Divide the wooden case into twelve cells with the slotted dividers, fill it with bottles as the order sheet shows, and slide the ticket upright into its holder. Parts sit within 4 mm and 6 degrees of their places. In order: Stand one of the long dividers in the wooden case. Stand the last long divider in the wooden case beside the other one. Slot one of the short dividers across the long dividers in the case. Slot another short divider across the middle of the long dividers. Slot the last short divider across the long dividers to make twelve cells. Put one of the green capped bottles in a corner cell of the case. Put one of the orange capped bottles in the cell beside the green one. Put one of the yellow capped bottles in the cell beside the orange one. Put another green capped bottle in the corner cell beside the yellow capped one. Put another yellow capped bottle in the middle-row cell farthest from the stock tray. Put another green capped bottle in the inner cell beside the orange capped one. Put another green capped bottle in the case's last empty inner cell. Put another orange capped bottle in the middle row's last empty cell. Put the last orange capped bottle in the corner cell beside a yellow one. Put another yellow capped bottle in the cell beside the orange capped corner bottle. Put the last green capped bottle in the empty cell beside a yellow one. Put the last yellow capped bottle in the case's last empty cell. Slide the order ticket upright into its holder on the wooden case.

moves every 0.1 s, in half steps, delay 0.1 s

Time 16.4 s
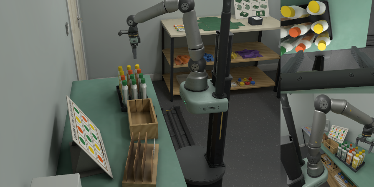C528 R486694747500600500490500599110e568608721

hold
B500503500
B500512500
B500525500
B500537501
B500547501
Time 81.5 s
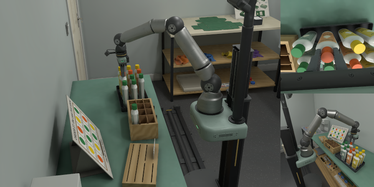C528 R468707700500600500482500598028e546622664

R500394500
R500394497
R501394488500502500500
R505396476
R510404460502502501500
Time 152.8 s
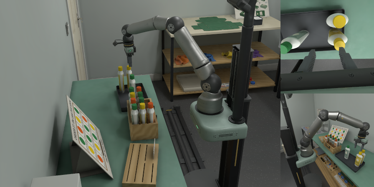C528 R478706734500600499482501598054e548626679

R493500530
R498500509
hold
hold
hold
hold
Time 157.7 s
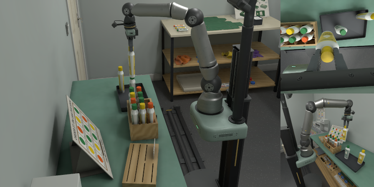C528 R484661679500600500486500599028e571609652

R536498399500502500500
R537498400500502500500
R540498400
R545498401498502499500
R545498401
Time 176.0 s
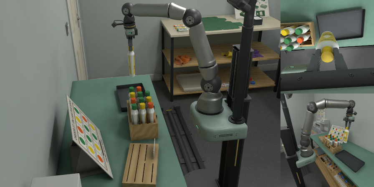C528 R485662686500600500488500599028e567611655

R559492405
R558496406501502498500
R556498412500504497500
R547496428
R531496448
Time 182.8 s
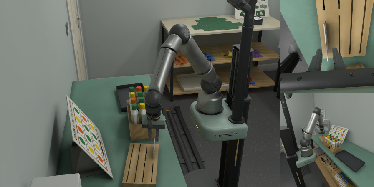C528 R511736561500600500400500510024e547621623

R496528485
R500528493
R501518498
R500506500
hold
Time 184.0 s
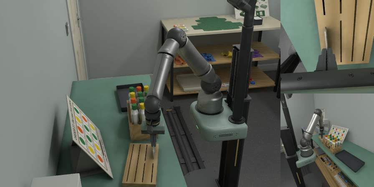C528 R510742558501600500400501510001e543625620

R500452500
R500426500500498500500
R502408501500496500500
R506402515502496501500
R519412532500494500500
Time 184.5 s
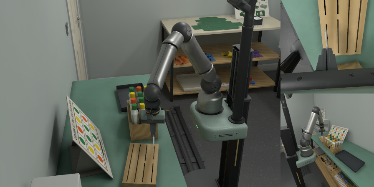C528 R511724559500600500400500508001e550619624

R533446560501494498500
R543480583501494498500
R543498593500494500500
R537502598500494500500
R521502601501494498500
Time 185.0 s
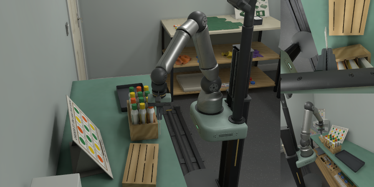C528 R520714579500600500400500502001e570609635

R506502605501494498500
R495504606501494498500
R491504606502494501500
R486504605502494501500
R488504606503494500500
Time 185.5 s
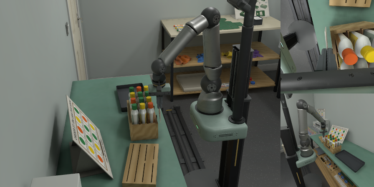C528 R520715607500600500400500497001e588606639

R487504603501494498500
R488504599500494500500
R491502581502494501500
R495502556
R497502528
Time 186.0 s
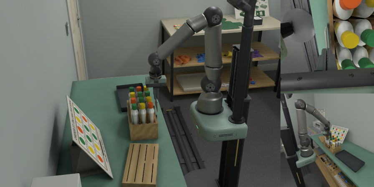C528 R517716633500600500400500491001e591606640

hold
hold
hold
R494504491500498500500
R489508484
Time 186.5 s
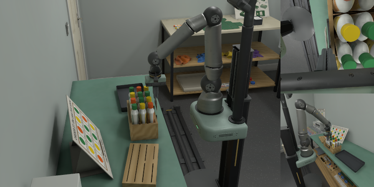C528 R517716635500600500400500491001e591606641

R489510484
R492508487
R496510492
R498514499
R500514500
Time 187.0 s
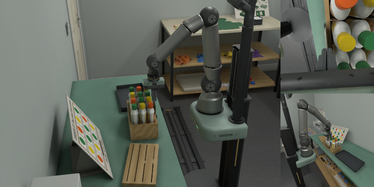C528 R515719631500600501400501490001e586606641

R500516500
R500524500
R502532501
R503534500
R503532500
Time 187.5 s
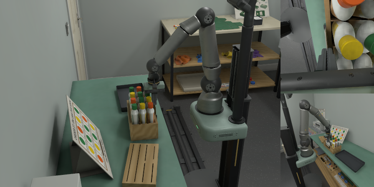C528 R515726631500600500400500490001e582607643

R503520500
hold
hold
R503500500498500499510
R504500501498500499508
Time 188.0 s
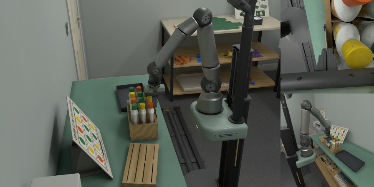C528 R515729631500600500400500490001e579607643

hold
hold
hold
R500496500
R500482500
R503462500
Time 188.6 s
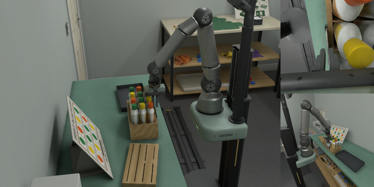C528 R516729632501600500400501490008e579607643

R504436501
R504418501
R504408505
R502406514501500498540
R498410529501500498540
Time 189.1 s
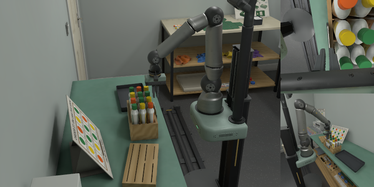C528 R517711632500600500400500490008e594606640

R494418541500500500540
R491426556500500500540
R490436560501500498540
R491454551501500498524
R494470538
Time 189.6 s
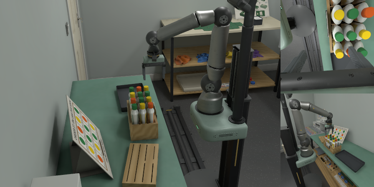C528 R515689644500600500400500490096e602606638

R497484520
R498496506
hold
hold
hold
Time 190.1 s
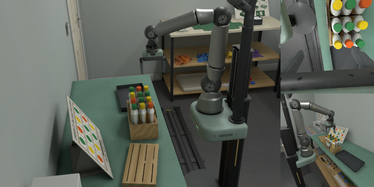C528 R514684649501600500400501490110e601606639

hold
hold
hold
hold
hold
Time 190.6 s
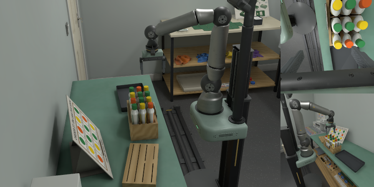C528 R514685649501600500400501490110e601606639

done
